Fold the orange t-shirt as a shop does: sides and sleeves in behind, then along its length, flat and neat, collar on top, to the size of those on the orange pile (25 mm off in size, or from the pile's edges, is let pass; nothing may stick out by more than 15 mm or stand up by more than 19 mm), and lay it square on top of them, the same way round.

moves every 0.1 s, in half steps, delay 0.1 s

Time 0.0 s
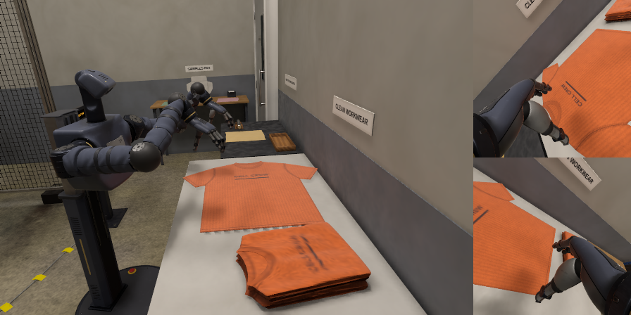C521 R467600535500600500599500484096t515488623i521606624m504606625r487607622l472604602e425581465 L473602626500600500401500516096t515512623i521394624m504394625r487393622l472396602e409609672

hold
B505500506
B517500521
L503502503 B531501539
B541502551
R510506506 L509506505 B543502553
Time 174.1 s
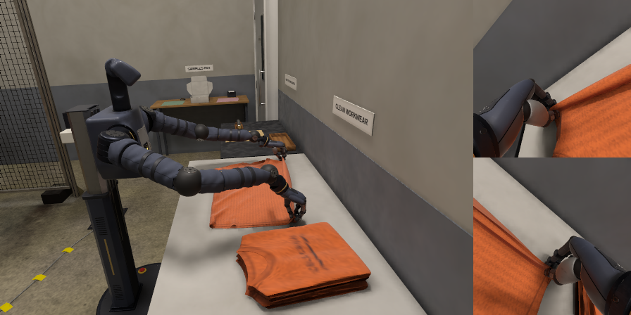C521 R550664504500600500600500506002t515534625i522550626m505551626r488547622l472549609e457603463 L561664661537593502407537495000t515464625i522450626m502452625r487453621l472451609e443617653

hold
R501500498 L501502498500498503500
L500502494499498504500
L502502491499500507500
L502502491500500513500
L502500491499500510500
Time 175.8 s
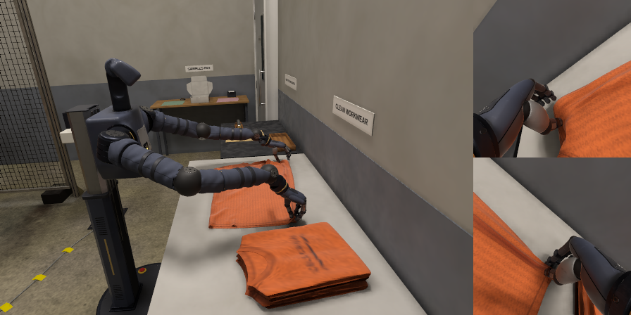C521 R550664504501600500600499506002t515534625i522550626m505551626r488547622l472549609e457603463 L561665659529596502405530494051t515486625i522421627m503419626r486420623l471418610e446614650

L503494500i499497499r501497499
L503488500t500499500
L500482500
L496478502500500503500
L493476502
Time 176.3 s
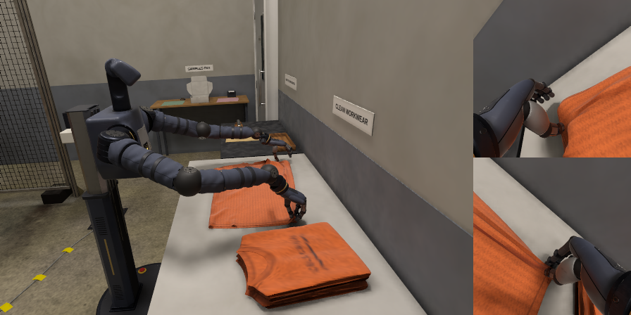C521 R550664504501600500600500506002t515534625i522550626m505551626r488547622l472549609e457603463 L562662660529596502405529494060t515491624i521416625m504415625r487416621l473413609e446613651

L490470502499500504500
L486466504499500507500
L481462507499500507500
L475460511501500508500
L468464510499500510500
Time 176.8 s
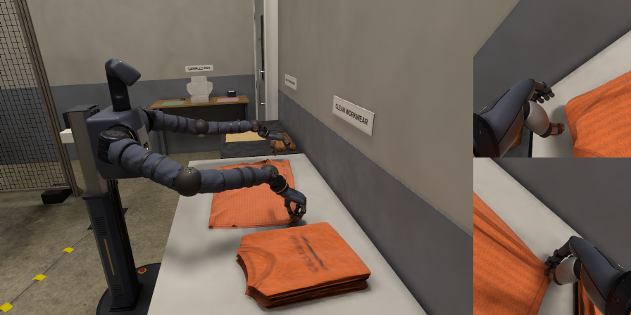C521 R550664504500600500600500506002t515534625i522550626m505551626r488547622l472549609e457603463 L558653661524597502403524494060t515491624i521416625m504415625r488416621l473413609e443611656

L464470509497500513500e482482534
L464480509497500516500
L466486506499500517500
L466494503500502518500
L469496503499502517500
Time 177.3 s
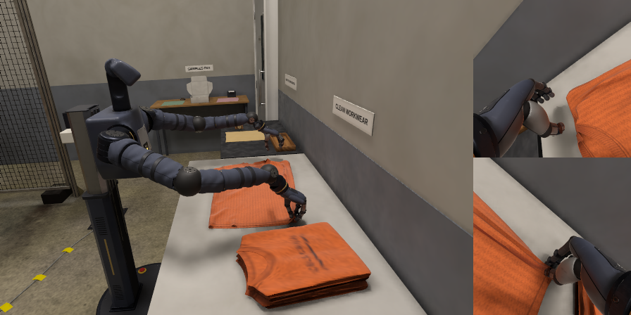C521 R550664504501600500600499506002t515534625i522550626m505551626r488547622l472549609e457603463 L548647663510599501401510494060t515491624i521416625m504415625r488416621l473413609e439607664

L475496502498500514500
L482498500500500513500
L488498498
hold
hold
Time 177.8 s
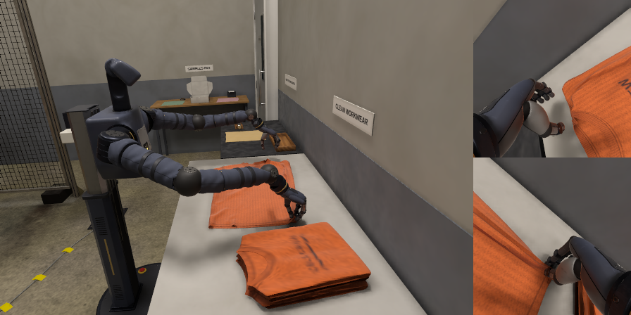C521 R550664504501600500600499506002t515534625i522550626m505551626r488547622l472549609e457603463 L542647663500600500400500494060t515491624i521416625m504415625r488416621l473413609e438606666

hold
R497500500
R493500499 B503500500
R486500498 B506500500
R483500499 L503502500 B509500500
R480502499 B511500500
R476500498 B513500500
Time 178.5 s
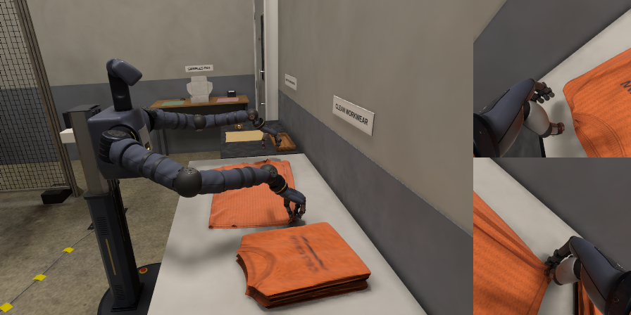C521 R549664504501600500600499506002t515534625i522550626m505551626r488547622l472549609e458602460 L543647663500600500400500494060t515491624i521416625m504415625r488416621l473413609e441606666

R473500498 B514500500
R473500498 B514500500
R473502498 B513500500
R476500498 B512500500
R479500498 B511500500
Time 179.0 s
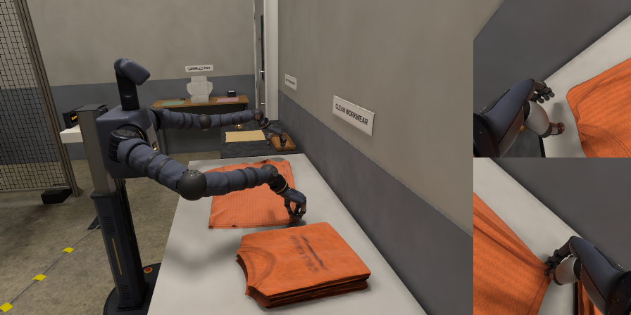C521 R550664504501600500600499506002t515534625i522550626m505551626r488547622l472549609e461602455 L552647664500600500400500494060t515491624i521416625m504415625r488416621l473413609e448606666

R483500499 B509500500
R487500500 B506500500
hold
hold
hold
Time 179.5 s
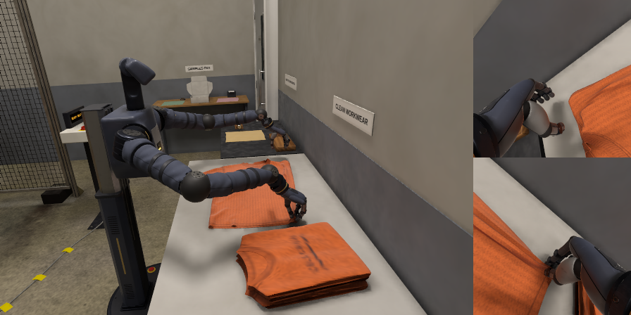C521 R550664504501600500600499506002t515534625i522550626m505551626r488547622l472549609e463602452 L556647664500600500400500494060t515491624i521416625m504415625r488416621l473413609e452606667

hold
L501508493
L500518484
L498526477
L498530477
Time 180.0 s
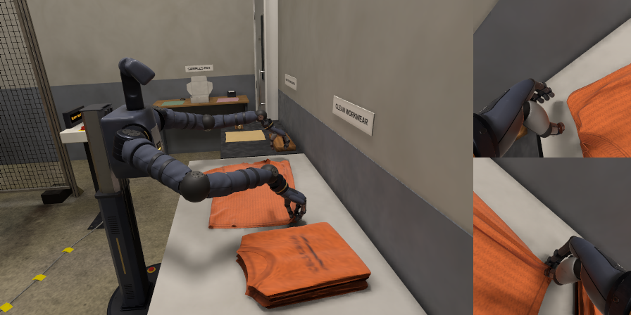C521 R550664504501600500600499506002t515534625i522550626m505551626r488547622l472549609e463602452 L556649662500600500400500495060t515491624i521416625m504415625r488416621l473413609e452607666

L500536479
L501540480
L500540484
L499538489
L500532494
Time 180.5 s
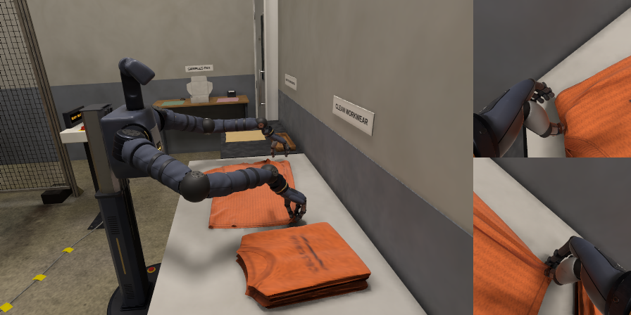C521 R550664504501600500600499506002t515534625i522550626m505551626r488547622l472549609e463602452 L556659657500600500400500495060t515491624i521416625m504415625r488416621l473413609e452612664

L500524497
L498512499
hold
L500500500
hold
hold
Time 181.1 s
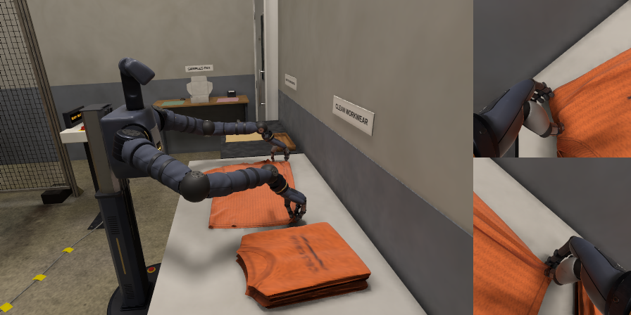C521 R550664504501600500600499506002t515534625i522550626m505551626r488547622l472549609e463602452 L556664656500600500400500494060t515491624i521416625m504415625r488416621l473413609e452614663

L501504498
L503508500
L503510500
L501510498
L500510500
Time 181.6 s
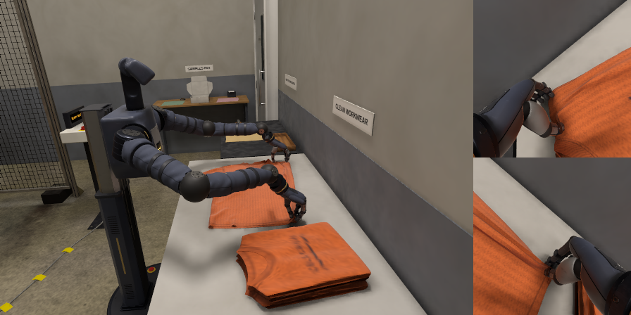C521 R550664504501600500600499506002t515534625i522550626m505551626r488547622l472549609e463602452 L556666656500600500400500494060t515491624i521416625m504415625r488416621l473413609e452614662

L499510502
L500508500
L500506500
L500506500
hold
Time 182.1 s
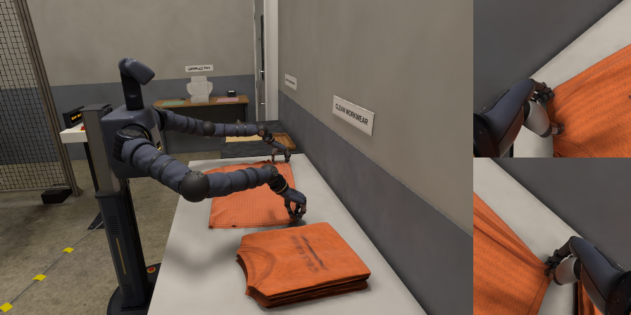C521 R550664504501600500600499506002t515534625i522550626m505551626r488547622l472549609e463602452 L556668656500600500400500495060t515491624i521416625m504415625r488416621l473413609e452615661

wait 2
L499506502
L499508502
L499510502
Li500499500
hold
L499512502
hold
L497512500
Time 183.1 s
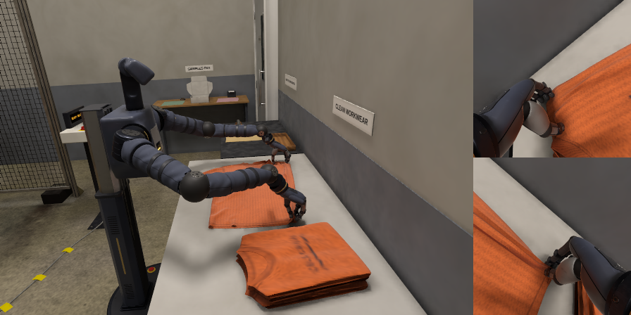C521 R550664504501600500600499506002t515534625i522550626m505551626r488547622l472549609e463602452 L556668656501600500400501495060t515491624i521416625m504416625r488416621l473413609e452615661

Lt500499500
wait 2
Lt500495500i500505500m500505500r500505500l500505500
L499514502
Lt500495500i500505500m500505500r500505500l500505500
Lt500495500i500505500m500505500r500505500l500505500
Li500505500m500505500r500505500l500505500
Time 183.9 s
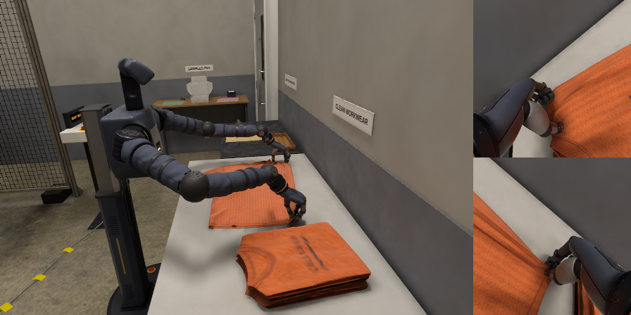C521 R550664504501600500600499506002t515534625i522550626m505551626r488547622l472549609e463602452 L556668656501600500400501494054t515488624i521418625m504420625r488420621l473418609e452615661

Lt500495500i500505500m500505500r500505500l500505500
Li500505500m500505500r500505500l500505500
Lt501495500m500505500r500505500l500505500
Lt501495500i500505500m500505500r500505500l500505500
Lm500505500r500505500l500505500
